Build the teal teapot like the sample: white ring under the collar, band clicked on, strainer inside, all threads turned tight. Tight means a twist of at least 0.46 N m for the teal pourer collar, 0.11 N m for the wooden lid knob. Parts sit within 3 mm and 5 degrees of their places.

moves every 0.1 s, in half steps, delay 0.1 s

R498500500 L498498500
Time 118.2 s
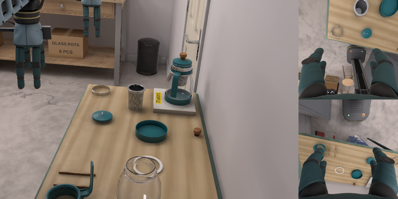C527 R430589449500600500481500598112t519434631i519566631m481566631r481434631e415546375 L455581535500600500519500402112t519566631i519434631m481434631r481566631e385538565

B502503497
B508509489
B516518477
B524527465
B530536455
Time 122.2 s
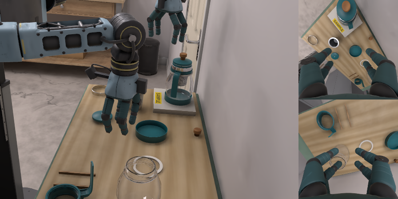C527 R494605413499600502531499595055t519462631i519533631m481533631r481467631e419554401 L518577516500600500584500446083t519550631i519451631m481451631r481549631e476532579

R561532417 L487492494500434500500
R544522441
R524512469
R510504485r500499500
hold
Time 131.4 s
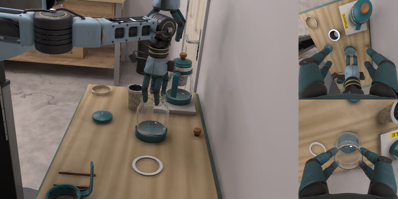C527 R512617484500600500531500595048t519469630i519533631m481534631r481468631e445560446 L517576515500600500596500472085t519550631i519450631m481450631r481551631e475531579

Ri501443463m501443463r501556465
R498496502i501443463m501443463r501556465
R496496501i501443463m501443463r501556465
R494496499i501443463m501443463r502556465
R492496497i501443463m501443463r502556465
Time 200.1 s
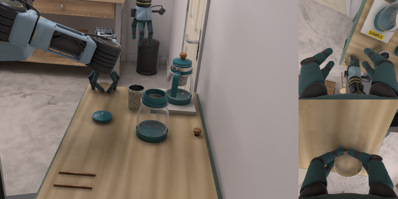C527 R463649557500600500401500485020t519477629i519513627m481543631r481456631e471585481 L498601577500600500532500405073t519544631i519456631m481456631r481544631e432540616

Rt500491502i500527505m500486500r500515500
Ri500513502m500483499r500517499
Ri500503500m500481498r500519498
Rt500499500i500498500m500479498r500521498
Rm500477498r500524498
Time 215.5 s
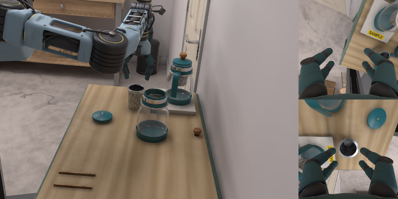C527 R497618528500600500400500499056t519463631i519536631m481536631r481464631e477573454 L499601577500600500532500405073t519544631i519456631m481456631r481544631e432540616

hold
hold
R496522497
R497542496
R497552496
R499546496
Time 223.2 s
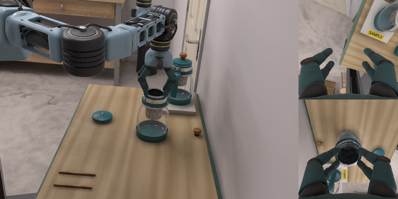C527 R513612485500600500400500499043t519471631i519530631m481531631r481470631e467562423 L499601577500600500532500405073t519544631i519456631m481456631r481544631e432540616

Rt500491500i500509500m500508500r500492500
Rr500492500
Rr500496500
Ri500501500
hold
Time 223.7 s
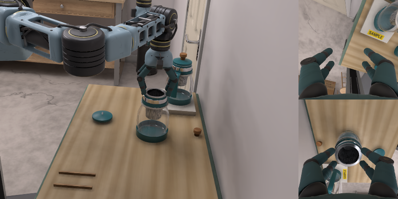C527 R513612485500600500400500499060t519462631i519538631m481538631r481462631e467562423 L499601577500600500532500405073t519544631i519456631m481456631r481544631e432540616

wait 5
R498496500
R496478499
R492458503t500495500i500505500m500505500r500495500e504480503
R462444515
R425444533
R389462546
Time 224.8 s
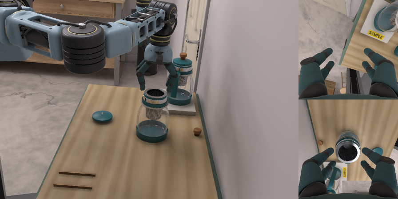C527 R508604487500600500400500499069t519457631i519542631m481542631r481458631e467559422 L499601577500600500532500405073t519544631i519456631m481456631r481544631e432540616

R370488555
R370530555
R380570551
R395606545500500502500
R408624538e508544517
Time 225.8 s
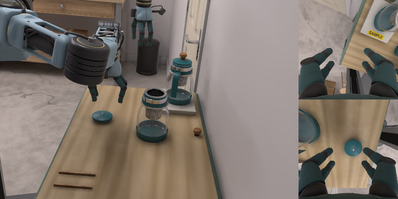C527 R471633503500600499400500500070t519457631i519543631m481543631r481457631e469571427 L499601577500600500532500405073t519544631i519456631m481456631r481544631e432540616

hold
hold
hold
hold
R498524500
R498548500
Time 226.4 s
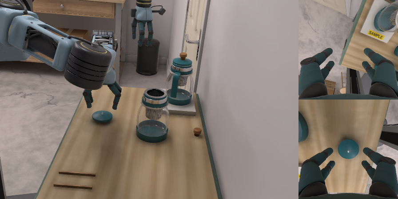C527 R469637504500600500400500500070t519457631i519543631m481543631r481457631e469573428 L499601577500600500532500405073t519544631i519456631m481456631r481544631e432540616

R498560500
R498554500
R498542500
R496532499
R496520499
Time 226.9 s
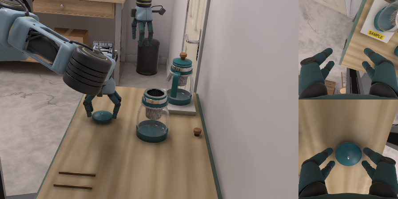C527 R469647504500600500400500499070t519457631i519543631m481543631r481457631e468577429 L499601577500600500532500405073t519544631i519456631m481456631r481544631e432540616

hold
hold
Rt500506500i500494500m500494500r500505500
hold
Rt500506500r500505500
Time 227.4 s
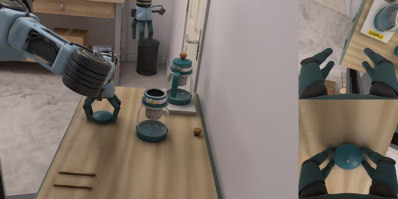C527 R469649503500600500400500499064t519460631i519540631m481540631r481459631e468578429 L499601577500600500532500405073t519544631i519456631m481456631r481544631e432540616

Rt500505500i500495500m500495500r500505500
Rt500500501i500495500m500499500r500505500
Rt500504500i500493500m500493500r500506500
Rt500513498i500481497m500480497r500519497
Rt500522495i500469492m500468492r500531492
Rt500523494i500466490m500466490r500535490
Rm500466490
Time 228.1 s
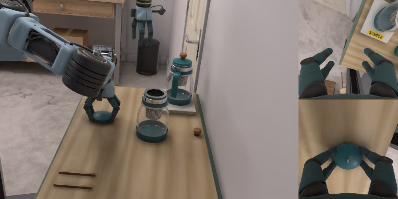C527 R469649503500600500400500500053t519466630i519535631m481536631r481465631e468577429 L499601577500600500532500405073t519544631i519456631m481456631r481544631e432540616

Rt499521495r500533491
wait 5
R500476498
R503452494
R513420479
R523400463
R538380442
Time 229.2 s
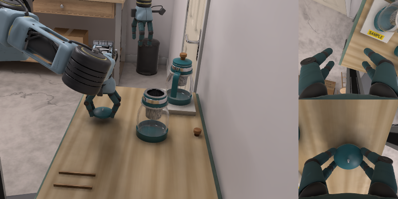C527 R471639501500600500400500500053t519466630i519535631m481536631r481465631e467573425 L499601577500600500532500405073t519544631i519456631m481456631r481544631e432540616

R546366429
R552358424
R561360423
R583376434
R610400448e501464496
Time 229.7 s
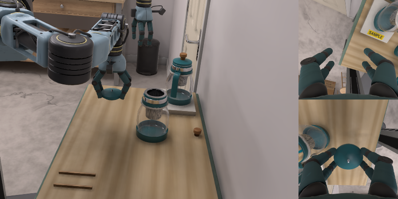C527 R480615488500600501400500500053t519466630i519535631m481536631r481465631e460562413 L499601577500600500532500405073t519544631i519456631m481456631r481544631e432540616

R635440473e527478528
R648478493e544490550
R632504507e549500559
R603514512
R561512510
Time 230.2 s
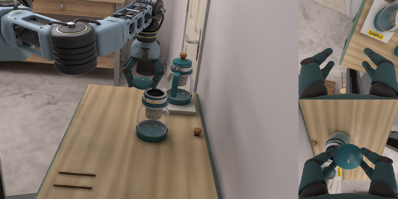C527 R507606484499600500400499499053t519466630i519535631m481536631r481465631e466559421 L499601577500600500532500405073t519544631i519456631m481456631r481544631e432540616

hold
R508502501
hold
hold
hold
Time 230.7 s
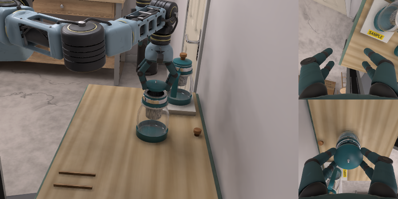C527 R513607485500600500400500499053t519466630i519535631m481536631r481465631e467559423 L499601577500600500532500405073t519544631i519456631m481456631r481544631e432540616

hold
hold
R498502502
R498506502
R498512502
R498512502
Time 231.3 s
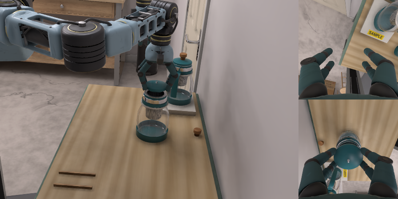C527 R513608485500600500400500499053t519466630i519535631m481536631r481465631e468560423 L499601577500600500532500405073t519544631i519456631m481456631r481544631e432540616

R498512502
R498512502
R498512500
R498514500
R498514500
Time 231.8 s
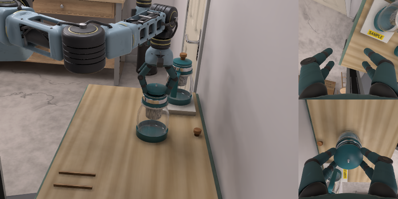C527 R513611485500600500400500499053t519466630i519535631m481536631r481465631e468561423 L499601577500600500532500405073t519544631i519456631m481456631r481544631e432540616

R496512499
R496508501
hold
hold
hold
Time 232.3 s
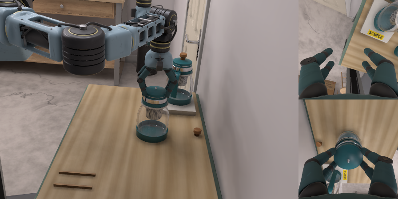C527 R513613485500600500400500499053t519466630i519535631m481536631r481465631e467561423 L499601577500600500532500405073t519544631i519456631m481456631r481544631e432540616

R498500500t500510499i500482497m500482497r500517497
R498498500t500499500i500499500m500499500r500499500
Rt500498500i500502500m500502500r500498500
R498494500t500497500i500504500m500504500r500497500
R500472500t500493500i500507500m500507500r500494500
R506446501500504500500t499492500i500507500m500507500r500493500
R529428506500528498500t499496500i500504500m500503500r500496500
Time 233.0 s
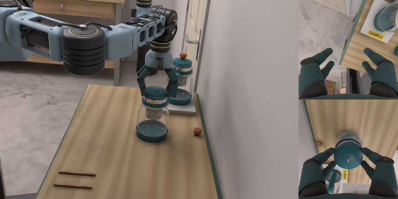C527 R513611485500600500400500500066t519459630i519541631m481542631r481459631e468560423 L499601577500600500532500405073t519544631i519456631m481456631r481544631e432540616

R553426509499556496500i500501500r500499500
R575444514499580496500e534472561
R585466513499590496500t500500501
R591492514499594494500
R591512512499596492500t500507500i500494500m500494500r500506500
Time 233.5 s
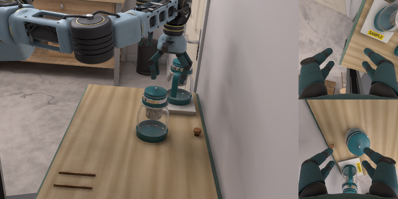C527 R526599487501600499409501542071t518457631i519543631m481544631r481457631e473556434 L499601577500600500532500405073t519544631i519456631m481456631r481544631e432540616

R579534512501596492500t500512500i500488500m500488500r500512500
R563552508501596490500t500512500i500488500m500488500r500512500
R546568506501594490500t500512500i500488500m500488500r500512500
R534580504503594490500t500503500i500496500m500496500r500504500
R526592503503594490500t500510498i500485497m500485497r500515497e507534527
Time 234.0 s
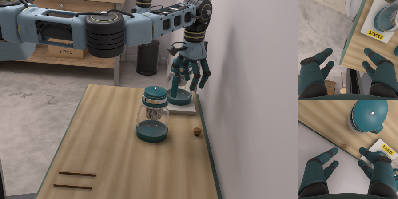C527 R541608489504600497455505589042t518472631i519530631m481530631r481470631e477560444 L499601577500600500532500405073t519544631i519456631m481456631r481544631e432540616

R520602503503596490500t500503499i500496499m500496499r500504499e503540525
R518606502503596490500t500511497i500485496m500485496r500515496e501542526
R516606502505592491500t500498501i500503501m500502501r500497501e500544528
R514596502505582491500r500496502
R510580501505568493500
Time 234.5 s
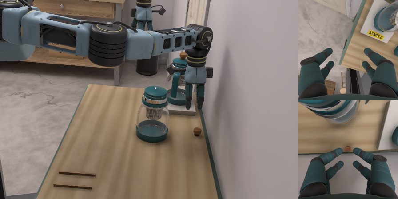C527 R546630489508600495525502597030t518476631i519523630m481522630r481477630e477568449 L499601577500600500532500405073t519544631i519456631m481456631r481544631e432540616

R506550501503544494500i500503501r500497501
hold
R498508500
R496500499500502498500
hold
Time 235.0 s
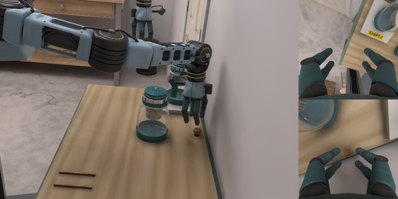C527 R547637489509599495544501590035t518475631i519526631m481525631r481475631e477571451 L499601577500600500532500405073t519544631i519456631m481456631r481544631e432540616

hold
hold
R498522502
R498544502
R498554502
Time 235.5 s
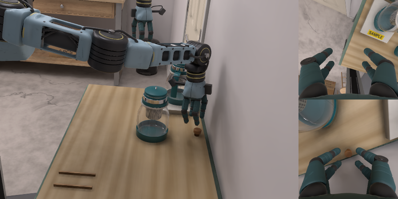C527 R547638490510599495544500590035t518475631i519526631m481525631r481475631e477572452 L499601577500600500532500405073t519544631i519456631m481456631r481544631e432540616

R496548499
R496536499
R496528499
R496518499
hold
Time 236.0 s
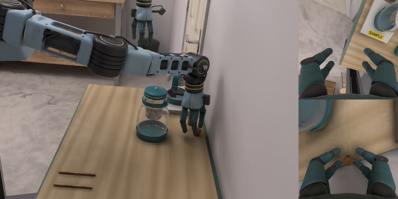C527 R547648490509599495544500590035t518475631i519526631m481525631r481475631e477576455 L499601577500600500532500405073t519544631i519456631m481456631r481544631e432540616

hold
Rt500506500i500494500m500495500r500506500
Rt500502500i500498500m500499500r500502500
Rt500505499i500491498m500492499r500509498
Rt500505500i500495500m500496500r500505500
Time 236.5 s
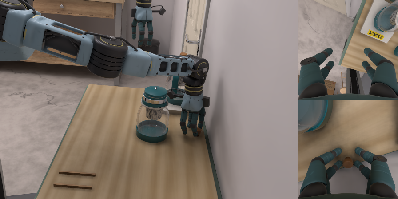C527 R547648490510599495544500590028t518478631i519523631m481523631r481478631e477576455 L499601577500600500532500405073t519544631i519456631m481456631r481544631e432540616

hold
Rt500504501i500497501m500502501r500498501
Rt500501500i500499500m500498500r500502500
Rt500505498i500492497m500490497r500510497
Rt500509496i500486494m500483494r500517494
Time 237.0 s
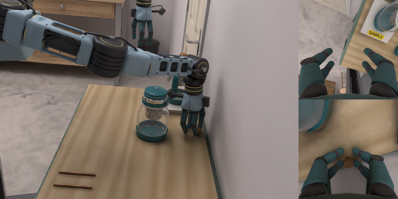C527 R547648490510599495544500590017t518484631i519517631m481521631r481480631e477576455 L499601577500600500532500405073t519544631i519456631m481456631r481544631e432540616

Rt500510495i500484492m500480492r500520491
Ri500489495r500519492
Rt500503499
Rt500496502i500504503m500490497r500510497
Rt500493503i500510504m500497499r500503499
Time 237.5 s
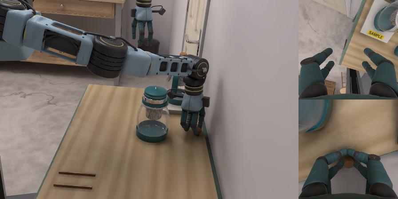C527 R547648490510599495544500590000t518491628i519505626m481519631r481482631e477576455 L499601577500600500532500405073t519544631i519456631m481456631r481544631e432540616

hold
Rt500501500i500501500m500489497r500511496
Rt500507497i500489495m500482493r500518493
Rt500508496i500487494m500481492r500519492
Ri500491496
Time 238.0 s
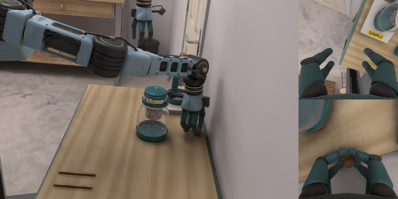C527 R547648490510599495544500590000t518492627i519504626m481519630r481482631e477576455 L499601577500600500532500405073t519544631i519456631m481456631r481544631e432540616

Rt500502499i500496498m500482493
Rt500497502i500505502m500491497r500510497
Rt500493503i500510504m500497499r500504499
hold
Rt501500500i500500501m500489497r500511496
Rt500507497i500489496m500482494r500518493
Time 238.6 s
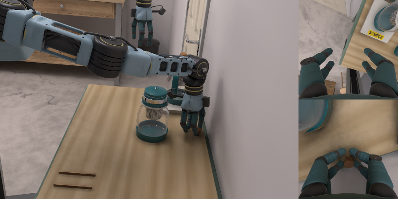C527 R547648490510599495544500590010t518486630i519512629m481520631r481482631e477576455 L499601577500600500532500405073t519544631i519456631m481456631r481544631e432540616

Rt500508496i500488494m500481492r500519492
Rt500506498i500491496m500481493
Rt500503499i500496498
Rt500497502i500505502m500491497r500510497
Rt500493503i500510504m500497499r500504499
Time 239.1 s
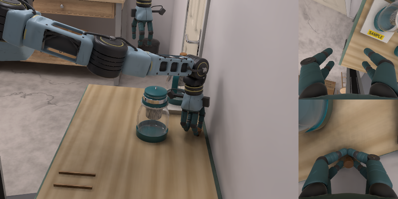C527 R547648490510599495544500590000t519491628i519505626m481519631r481482631e477576455 L499601577500600500532500405073t519544631i519456631m481456631r481544631e432540616

hold
Rt500500499i500500499m500489497r500511497
Rt500507497i500489495m500482494r500518493
Rt500508496i500488494m500481492r500519492
Rt500505498i500492496m500481493
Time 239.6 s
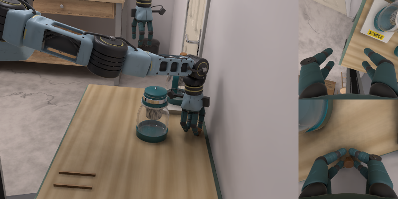C527 R547648490510599495544500590000t519491627i519505626m481519631r481483631e477576455 L499601577500600500532500405073t519544631i519456631m481456631r481544631e432540616

Ri500496498
Rt500497501i500504502m500490497r500510496
Rt500493503i500510504m500497499r500503499
hold
Rt500500501i500501500m500489496r500511496
Rt500508497i500490496m500482494r500518493
Ri500488495m500481493r500519492
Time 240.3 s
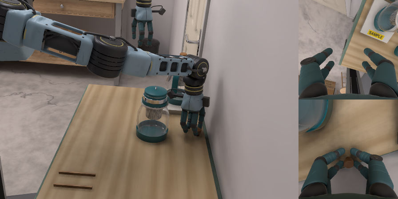C527 R547648490510599495544500590008t519487630i519511628m481519630r481482631e477576455 L499601577500600500532500405073t519544631i519456631m481456631r481544631e432540616

hold
hold
Rt500497501i500504502m500491497r500510497
Rt500493502i500510504m500497499r500504499
hold
Rt500500501i500501500m500489497r500511496
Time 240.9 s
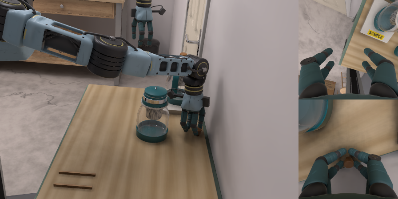C527 R547648490510599495544500590010t519486629i519512629m481520631r481482631e477576455 L499601577500600500532500405073t519544631i519456631m481456631r481544631e432540616

Rt500507497i500489495m500482493r500518493
Rt500508497i500487495m500481493r500519493
Ri500491496
Ri500496498
Rt500497501i500505502m500490497r500509497
Rt500493503i500510504m500497500r500503499
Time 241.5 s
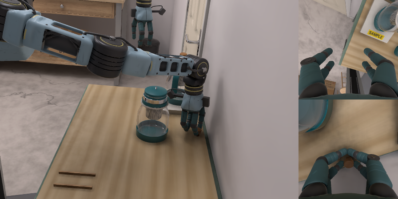C527 R547648490510599495544500590000t519491628i519505626m481519630r481482631e477576455 L499601577500600500532500405073t519544631i519456631m481456631r481544631e432540616

Rm500496499
Rt500501500i500500499m500489497r500511497
Rt500508497i500490495m500482493r500518493
Rt500509496i500488494m500481492r500519492
Rt500505497i500492496
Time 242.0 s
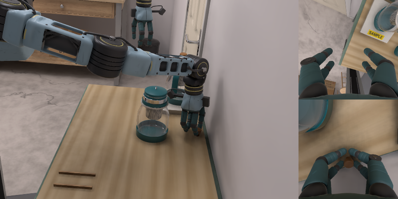C527 R547648490510599495544500590000t519492628i519505626m481519630r481483631e477576455 L499601577500600500532500405073t519544631i519456631m481456631r481544631e432540616

Rt500499500i500499500m500485495r500514494
Rt500493503i500509504m500496499r500504499
R498486500t500493503i500510504m500497499r500503499
R498466500t500497501i500505502m500493498r500507498
R496438499t500505498i500494498m500486495r500515495
R494414501t500509496i500487494m500481492r500519492
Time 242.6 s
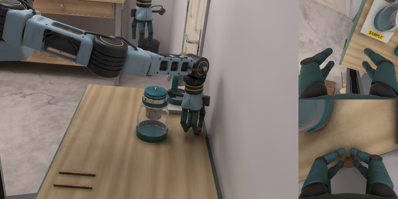C527 R547646490510599495544500590009t519486630i519512629m481520631r481482631e477574453 L499601577500600500532500405073t519544631i519456631m481456631r481544631e432540616

R490394501t500507497i500489495m500481493e503454474
R486376498i500494497e502448472
R480376495500490502500t500497502i500504502m500490497r500509497e502446472
R476390495499470504500t500493503i500510504m500497499r500503499e499454474
R473414494499448506500e501462478
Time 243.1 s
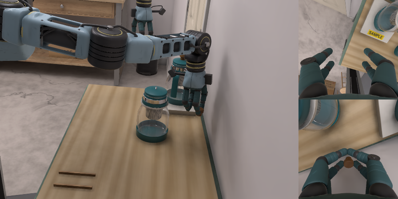C527 R545624489510599495541500591000t519490628i519506627m481519631r481482631e477564446 L499601577500600500532500405073t519544631i519456631m481456631r481544631e432540616

R473434492497428508500t500500499i500501500m500489497r500511497
R473446492497416508500t500507496i500490495m500482493r500518493
R471452492497410508500t500508496i500487494m500481492r500519492
R469456490499408508500t500505498i500491496m500481493
R467458492499406508500i500496498
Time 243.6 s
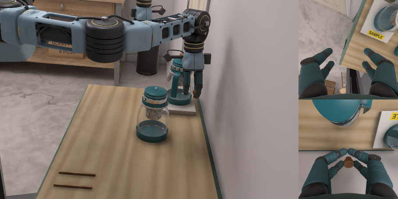C527 R540611488507600498490502600000t519492627i519504626m481519630r481483631e476560440 L499601577500600500532500405073t519544631i519456631m481456631r481544631e432541616

R467460490499406506500t500497502i500505502m500491497r500509497
R465462489499408506500t500493503i500510504m500497499r500503499
R463464489501408504500e489486474
R461468489501408504500t500501500i500500501m500489497r500511496
R461472489503408504500t500508497i500489495m500482493r500518493
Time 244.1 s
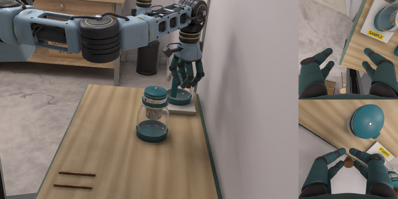C527 R533603486503600502432501573010t519486630i519512629m481520631r481482631e474558434 L499601577500600500532500405073t519544631i519456631m481456631r481544631e432540616

R459476489504408503500i500488495m500481493r500519493
R457478488504406503500
R455482488504406501500t500499500i500499500m500485495r500514495
R453486486506408501500t500493503i500509504m500496499r500504499
R451490486506408501500i500510503m500497499r500503499e482496469
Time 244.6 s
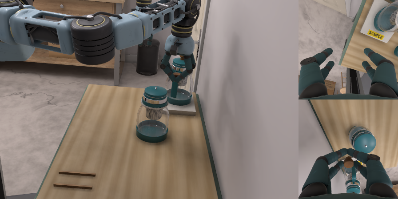C527 R525599484500600506401499516000t519491628i519505627m481519630r481483631e470558428 L499601577500600500532500405073t519544631i519456631m481456631r481544631e432540616

R449492485508408501500t500497501i500505502m500493498r500507498
R449494485508410499500t500505498i500494497m500485495r500514495
R457498488506426499500t500509496i500488494m500481492r500519492
R473498492504454499500t500507497i500489495m500481493
Ri500494497
